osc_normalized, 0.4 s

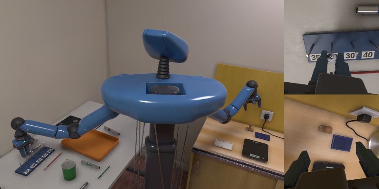R 442 -751 200, 21 -31 -93, -3 -95 31, 94. L -37 819 93, 0 0 -100, 82 -57 0, 19. Base. Camera -1201 121 1101, 90 -1 -44, 0 -100 3

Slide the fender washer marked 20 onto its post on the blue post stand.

[0.000, 0.000, 0.000, 0.000, 0.000, 0.000, -1.00, 0.002, 0.000, -0.128, 0.000, 0.000, 0.000, 0.65, 0.000, 0.000, 0.000]
